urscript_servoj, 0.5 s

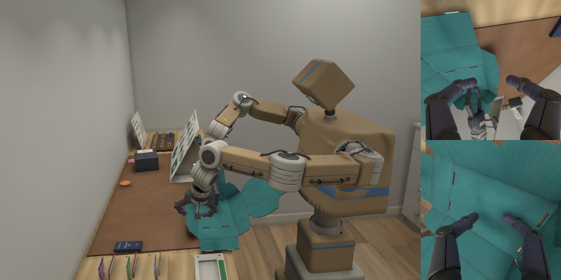R joints 113 5 -128 77 -32 32 -111, 467 -28 34, 1 40 -92, 30 -88 -38, 44, tips 0 -31 146, 0 29 146. L joints 101 25 -90 59 -71 24 -53, 544 162 102, 15 -50 -85, 98 -2 18, 49, tips 0 35 134, 0 -31 131. Torso joints 463. Base. Camera 560 1185 693, -7 -95 -30, -100 8 -3
servoj([1.9673, 0.0930, -2.2282, 1.3516, -0.5646, 0.5505, -1.9432]) # right
rq_move(167) # right
set_thumb([0.000, -0.031, 0.146]) # right
set_index([0.000, 0.029, 0.146]) # right
servoj([1.7618, 0.4372, -1.5754, 1.0294, -1.2471, 0.4207, -0.9327]) # left
rq_move(156) # left
set_thumb([0.000, 0.035, 0.134]) # left
set_index([0.000, -0.031, 0.131]) # left
set_torso([0.463])
set_base([0.000, 0.000, 0.0000])

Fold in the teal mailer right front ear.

servoj([1.9482, 0.0967, -2.2310, 1.3470, -0.5533, 0.5441, -1.9505]) # right
rq_move(118) # right
set_index([0.000, 0.053, 0.149]) # right
servoj([1.7301, 0.4121, -1.5685, 0.9655, -1.2471, 0.3647, -0.4932]) # left
rq_move(164) # left
set_thumb([0.000, 0.032, 0.130]) # left
set_index([0.000, -0.031, 0.130]) # left
set_torso([0.462])
set_base([0.000, 0.000, -0.0001])
